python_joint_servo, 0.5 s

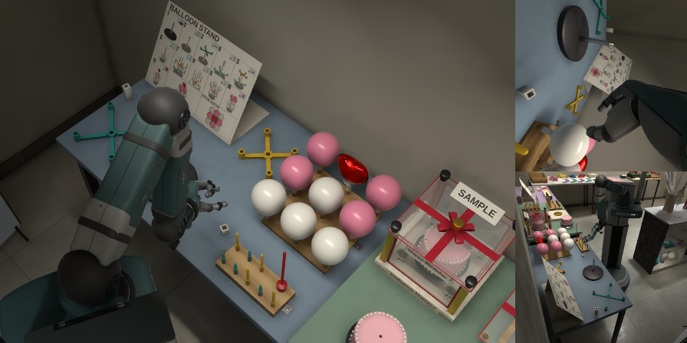R joints 45 59 137 -80 -68, 355 -336 195, 4 -83 -55, 100 4 0, 22, tips 15 21 125, 15 73 126, 6 43 74. Torso joints 786. Base. Camera -534 -112 1597, 54 -20 -82, -34 -94 1
arm.servo_j([0.793, 1.022, 2.394, -1.390, -1.193])
arm.gripper.move(0.022)
arm.move_thumb(0.015, 0.021, 0.125)
arm.move_index(0.015, 0.073, 0.126)
arm.move_middle(0.006, 0.043, 0.074)
torso.move(0.786)
base.move(0.000, 0.000, 0.000)

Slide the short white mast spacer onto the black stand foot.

arm.servo_j([0.794, 1.010, 2.403, -1.387, -1.193])
arm.move_middle(0.006, 0.043, 0.073)
torso.move(0.736)
